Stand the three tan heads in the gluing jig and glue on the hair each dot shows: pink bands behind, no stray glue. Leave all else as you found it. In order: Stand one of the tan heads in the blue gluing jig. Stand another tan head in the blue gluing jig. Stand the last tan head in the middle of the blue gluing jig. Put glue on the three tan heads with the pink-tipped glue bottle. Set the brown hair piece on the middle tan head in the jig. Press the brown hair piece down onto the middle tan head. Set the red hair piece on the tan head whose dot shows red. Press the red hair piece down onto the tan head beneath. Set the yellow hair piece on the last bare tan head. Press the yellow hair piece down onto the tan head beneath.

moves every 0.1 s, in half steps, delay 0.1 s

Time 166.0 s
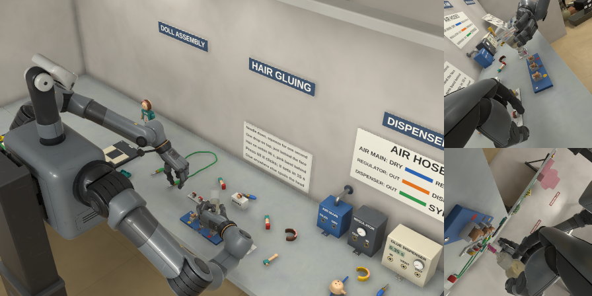C535 R489799595512507599401498512031t516521624i525568625m506569625r487541562e476751475 L454810640499600498412500547011t517473624i525435625m506456575r487460566e351728664

Rt501516497r500500497
hold
Rr500501497
Rt502514497
hold
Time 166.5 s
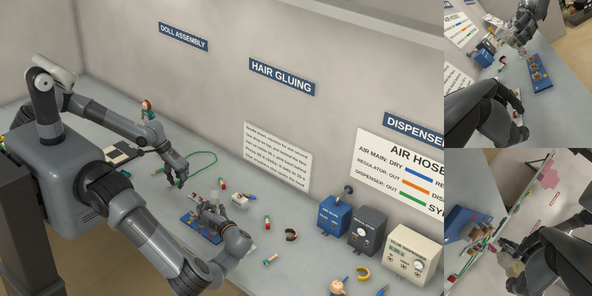C535 R489799595512507599401498512030t516522624i525568625m506569625r487542558e476751475 L454810640499600498412500547011t517473624i525435625m506456575r487460566e351728664

R499498501
R499498504
hold
hold
hold
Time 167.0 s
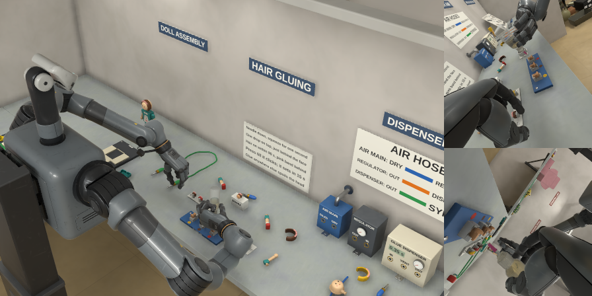C535 R489798595512507599401498512029t517522624i525568625m506569625r487542557e476751475 L454810640499600498412500547011t517473624i525435625m506456575r487460566e351728664

R500500497
R501500496
R503500497
R501500499
hold
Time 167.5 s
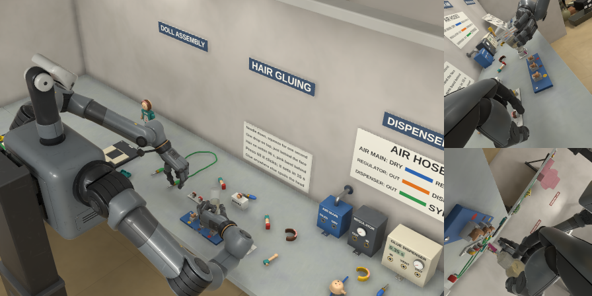C535 R489799595512507599401498512029t517522624i525568625m506569625r487542557e476751475 L454810640499600498412500547011t517473624i525435625m506456575r487460566e351728664

hold
R500466500t501511498i500493499m500494498r500501499 L520500502
R500434500500500503500t500509498i500494498m500495498 L543502505
R507432496498502520500t500507499i500495499m500496499 L557500504
R512450490495504540500t500506499r500499501 L560500504
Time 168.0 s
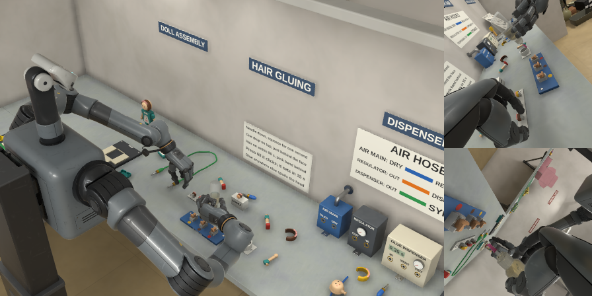C535 R490788594512509599401493513030t516522624i525568625m506568625r486543557e477746472 L461810641499600498412500547011t517473624i525435625m506456575r487460566e358730663

R514472488493504551500t501506499i500497499m500497499r500499502 L555500503
R517488488494506555500t501506499r500499503 L544502503
R518496490494506558500t501505499m500498499r500499503 L524500504
R517498488494506558500
R517496488497506558500i500497500r500499502
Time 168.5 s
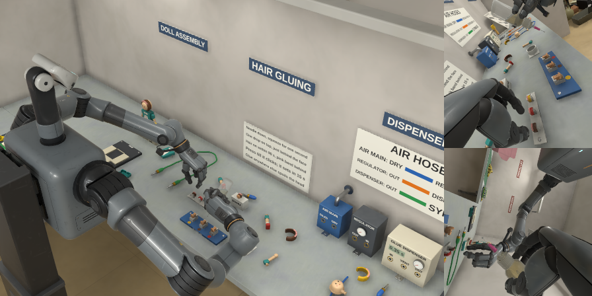C535 R494785591509521597418445519031t517521624i525568625m506568625r487542560e477746471 L471810642499600498412500547011t517473624i525435625m506456575r487460566e367732661

R517498488499506559500
R517500488502504559500
R518502487506506558500t500505500r500500501
R518502487507506556500
R518500487507506556500e490514502
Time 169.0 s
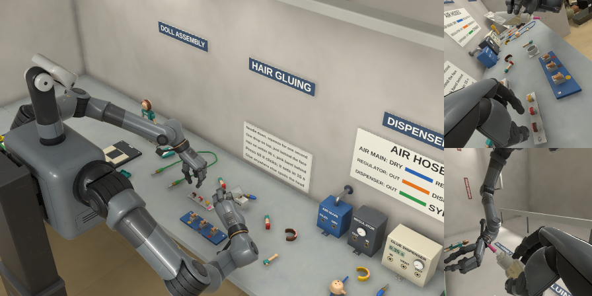C535 R499785587501521598461410520031t517520624i525568625m506568625r487541562e474751472 L471810642499600498412500547011t517473624i525435625m506456575r487460566e367732661

R517502488506506558500t500505499r500500501
R517504488507506559500
R517512488503506558500
R518518487499506557500
R518516487496506557500
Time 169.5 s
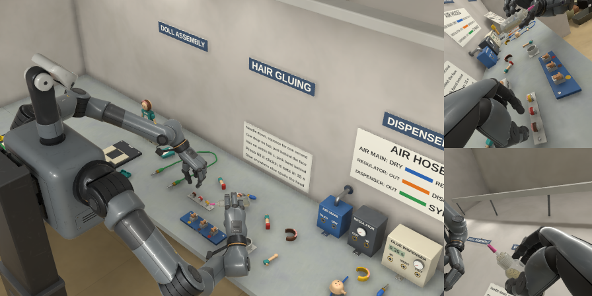C535 R504787584496517598515403517031t516520624i525568625m506568625r487541563e470754471 L470810642499600498412500547011t517473624i525435625m506456575r487460566e367732661

R518514487494506558500
R517512488494506558500
R517512488493506557500
R518512487492506558500
R518510487494506558500e497478477
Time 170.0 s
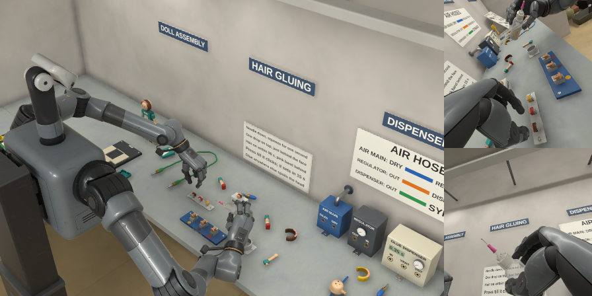C535 R509791580491518598565426520031t516520624i525568625m506568625r487541563e467751465 L470810642499600498412500547011t517473624i525435625m506456575r487460566e367732661

R518510487494506558500
R518512487493506557500
R518512487493506557500
R518512487493504557500
R517514488494504552500
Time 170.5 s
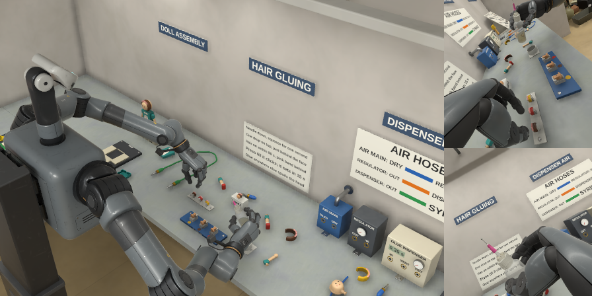C535 R513794577485517597594472519031t516520624i525568625m506568625r487541563e467745460 L470810642499600498412500547011t517473624i525435625m506456575r487460566e367732661

R514516491496504545500
R510522493497504533500
R508526494496502521500
R506524497
R501518499
